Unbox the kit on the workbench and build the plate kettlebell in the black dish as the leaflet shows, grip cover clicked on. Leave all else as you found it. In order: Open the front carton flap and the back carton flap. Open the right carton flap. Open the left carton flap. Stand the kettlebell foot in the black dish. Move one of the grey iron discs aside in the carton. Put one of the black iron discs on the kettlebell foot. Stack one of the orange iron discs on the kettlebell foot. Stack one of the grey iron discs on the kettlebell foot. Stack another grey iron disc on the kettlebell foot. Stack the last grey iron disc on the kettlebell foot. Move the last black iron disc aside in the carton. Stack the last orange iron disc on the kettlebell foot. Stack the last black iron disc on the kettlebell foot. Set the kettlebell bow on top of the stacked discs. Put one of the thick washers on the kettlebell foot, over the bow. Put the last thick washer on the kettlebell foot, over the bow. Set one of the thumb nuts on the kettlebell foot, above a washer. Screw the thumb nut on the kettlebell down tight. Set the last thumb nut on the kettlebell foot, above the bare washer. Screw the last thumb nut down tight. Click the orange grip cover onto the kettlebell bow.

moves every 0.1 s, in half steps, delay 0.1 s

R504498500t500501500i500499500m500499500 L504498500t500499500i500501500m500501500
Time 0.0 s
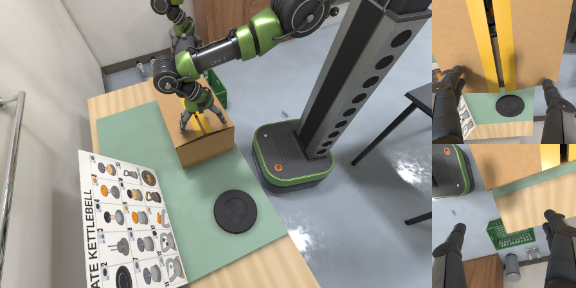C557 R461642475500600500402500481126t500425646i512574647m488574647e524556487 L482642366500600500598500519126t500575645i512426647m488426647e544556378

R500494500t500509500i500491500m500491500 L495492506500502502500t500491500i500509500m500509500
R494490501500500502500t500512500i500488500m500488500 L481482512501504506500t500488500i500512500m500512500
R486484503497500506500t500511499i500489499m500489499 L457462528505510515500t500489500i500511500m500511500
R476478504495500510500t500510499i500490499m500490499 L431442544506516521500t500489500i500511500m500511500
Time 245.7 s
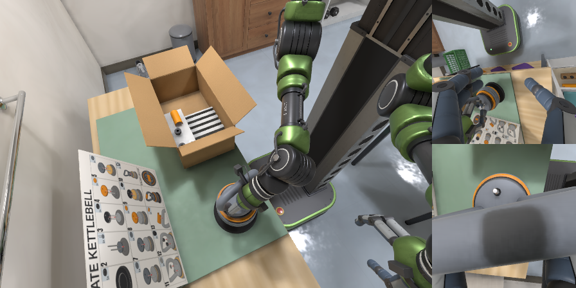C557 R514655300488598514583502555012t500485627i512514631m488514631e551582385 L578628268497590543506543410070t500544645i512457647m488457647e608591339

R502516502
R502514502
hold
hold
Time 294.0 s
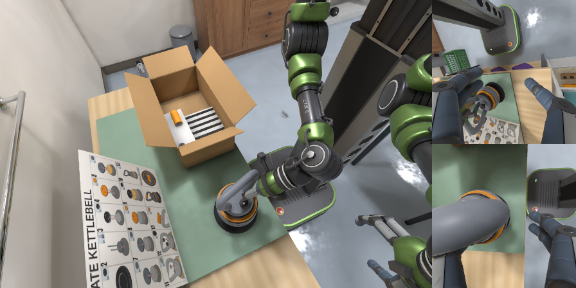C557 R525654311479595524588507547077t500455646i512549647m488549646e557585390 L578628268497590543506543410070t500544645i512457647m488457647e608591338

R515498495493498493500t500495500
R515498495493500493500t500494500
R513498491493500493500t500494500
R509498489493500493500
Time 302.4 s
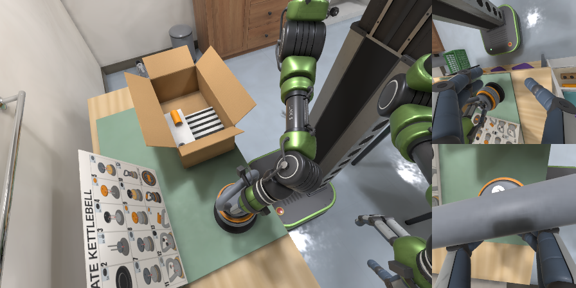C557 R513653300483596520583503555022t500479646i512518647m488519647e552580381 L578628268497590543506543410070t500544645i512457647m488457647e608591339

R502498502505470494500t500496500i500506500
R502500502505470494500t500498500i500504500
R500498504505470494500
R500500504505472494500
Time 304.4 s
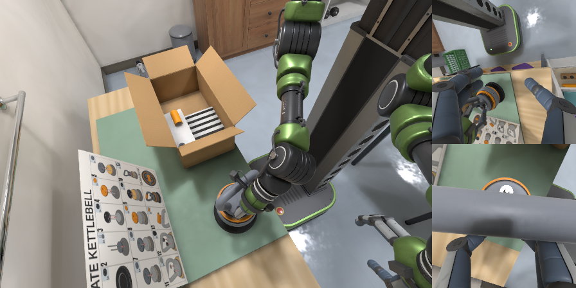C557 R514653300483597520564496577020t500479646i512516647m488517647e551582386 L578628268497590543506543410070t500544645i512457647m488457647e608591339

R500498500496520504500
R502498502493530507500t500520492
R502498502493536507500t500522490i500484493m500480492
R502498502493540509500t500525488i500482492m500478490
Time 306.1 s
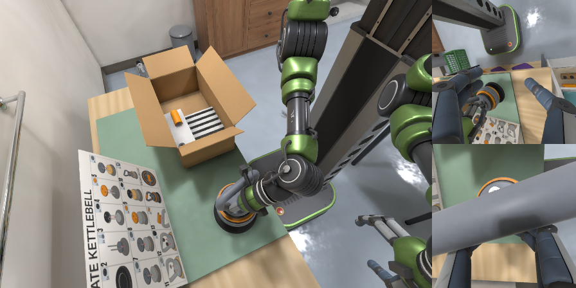C557 R513653300484597520590506544016t500482645i512514646m488516646e552579379 L578628268497590543506543410070t500544645i512457647m488457647e608591339

R524464476t500499500i500501500m500501500
R536440461t500498500i500503500m500503500
R538410462t500497500i500503500m500505500
R531388473t500488500i500514500m500513500
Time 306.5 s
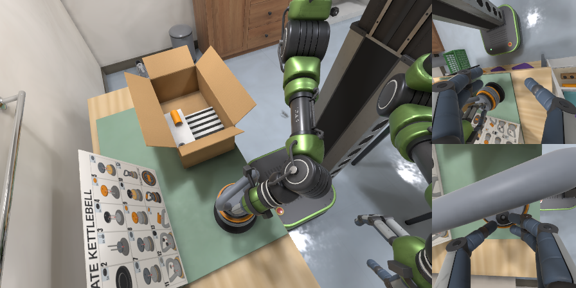C557 R516649297483597520590507543019t500480645i512516646m488517646e553577377 L578628268497590543506543410070t500544645i512457647m488457647e608591339

R513372495498500500500t500480500i500521500m500520500
R494370520496498498500t500475500i500527500m500525500
R465392553495496493500t500473500i500528500m500527500
R438420582493494491500t500473500i500528500m500528500
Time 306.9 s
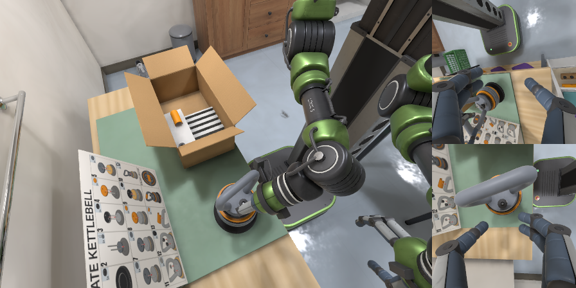C557 R519630293483597518590508543058t500461645i512536647m488536647e554578377 L578628268497590543506543410070t500544645i512457647m488457647e608591339

R421452605491494489500t500479500i500522500m500523500
R414472618491494489500i500514500
R415488624489494489500m500506499
R417498627489492489500
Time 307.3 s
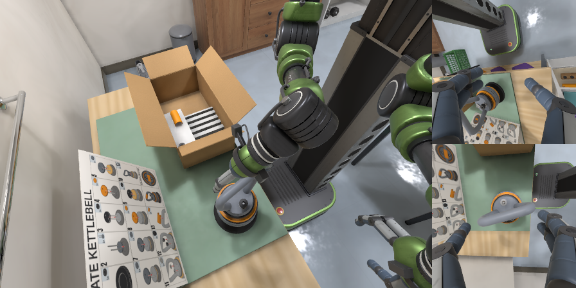C557 R508619307488598513589505546116t500432646i512565647m488566647e550584390 L578628268497590543506543410070t500544645i512457647m488457647e608591339

R421506627489492491500
R421508627489492491500
R423510627489494491500
R423514625489494493500
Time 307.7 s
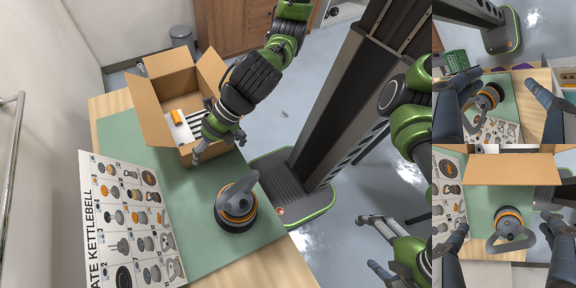C557 R495620328494600506587502550119t500431645i512568647m488568646e550589407 L578628268497590543506543410070t500544645i512457647m488457647e608591339

R428532622486496499500
R436554616481498506500
R447580605475500514500
R461600595472504519500
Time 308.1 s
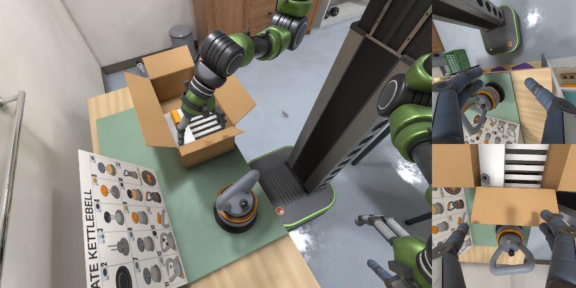C557 R482624347496600498585504552119t500431645i512568647m488568646e554592421 L578628268497590543506543410070t500544645i512457647m488457647e608591338

R472614576474504522500
R482620557478504520500
R491614531
R497602514493502507500
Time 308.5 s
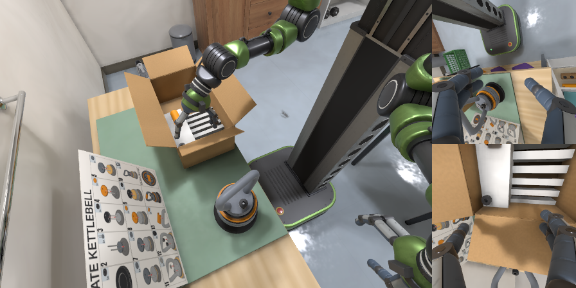C557 R476641360486598484585520549119t500431645i512568647m488568646e566592432 L578628268497590543506543410070t500544645i512457647m488457647e608591338

R500568502
R502536500
hold
hold
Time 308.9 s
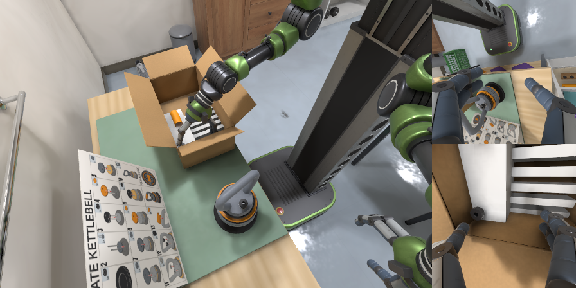C557 R475655362483597481585524547119t500431645i512568647m488568646e567591433 L578628268497590543506543410070t500544645i512457647m488457647e608591338

hold
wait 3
R502500500
hold
R502500500
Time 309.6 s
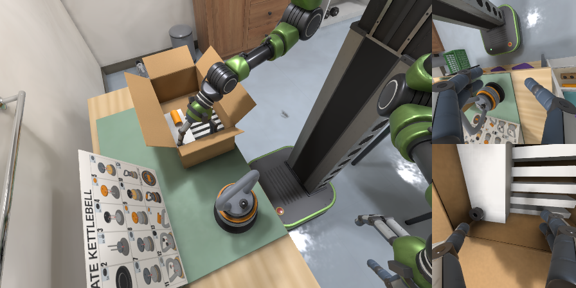C557 R476655361483597481585524547119t500431645i512568647m488568646e567591433 L578628268497590543506543410070t500544645i512457647m488457647e608591338

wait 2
R498510496
R495520491
R495526491
R497524494498500500500
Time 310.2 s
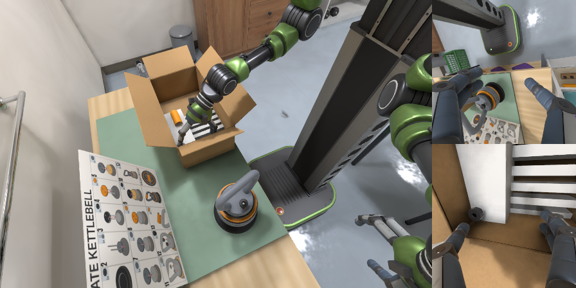C557 R475657361483597481585524547119t500431645i512568647m488568646e566592432 L578628268497590543506543410070t500544645i512457647m488457647e608591338

R500520498
R500516498
Rt500498499
R500506500
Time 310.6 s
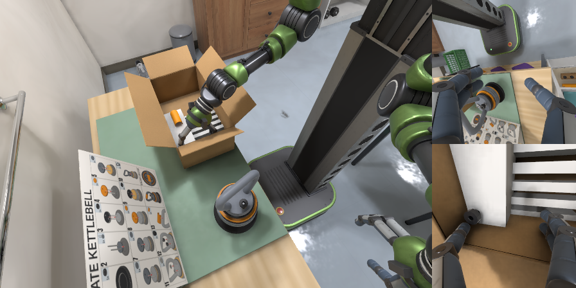C557 R475660360483597480585524547118t500432646i512568647m488568646e565592432 L578628268497590543506543410070t500544645i512457647m488457647e608591338

hold
Rt500498500
hold
Rt500498500
R500500502
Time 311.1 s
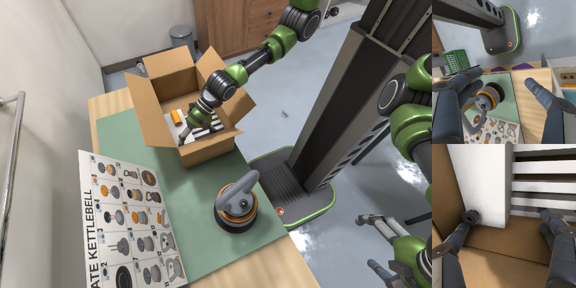C557 R475661360483596480585525547119t500431646i512568647m488568646e565592431 L578628268497590543506543410070t500544645i512457647m488457647e608591338

R501500506
R501500510
R503500514
R503500514
hold
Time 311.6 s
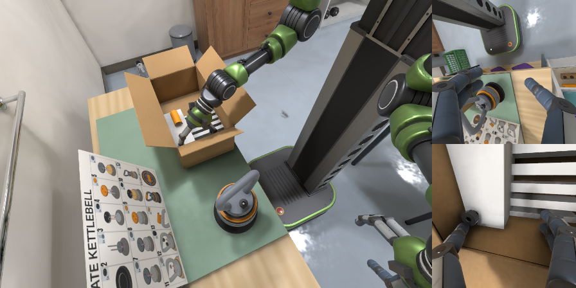C557 R475661361483596480585525547121t500430645i512568647m488568646e566592432 L578628268497590543506543410070t500544645i512457647m488457647e608591338

hold
Rt500501500
hold
Rt500502500
hold
R500502500
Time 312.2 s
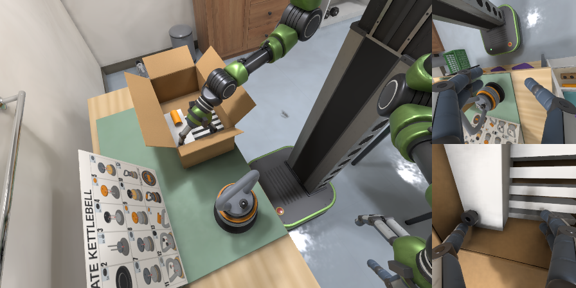C557 R475661362483597480585525547121t500429645i512568647m488568646e566592432 L578628268497590543506543410070t500544645i512457647m488457647e608591338

R500502498
R502502502502504500500t500502501
R505500511502508500500
R506500519502512500500
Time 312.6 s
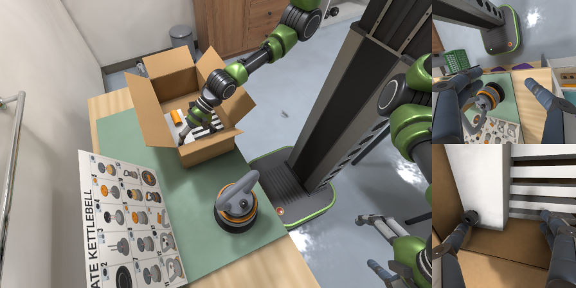C557 R475661362483597480585525547120t500430645i512568647m488568646e566592432 L578628268497590543506543410070t500544645i512457647m488457647e608591338

R506500523502514500500
R506500523502514500500
R506500521502512500500t500503501
R505502515
